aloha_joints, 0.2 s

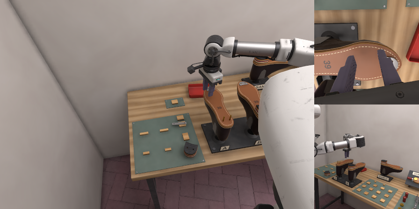R joints 32 101 -89 107 -80 88 -39, 687 179 211, 0 0 -100, 91 41 0, 36. Torso joints 678. Base. Camera 27 314 814, 69 11 -72, 7 -99 -9
[0.562, 1.755, -1.554, 1.866, -1.390, 1.536, -0.689, 0.33, 0.678, 0.000, 0.000, 0.000]

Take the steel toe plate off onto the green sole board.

[0.558, 1.758, -1.567, 1.744, -1.386, 1.545, -0.660, 0.33, 0.678, 0.000, 0.000, 0.000]
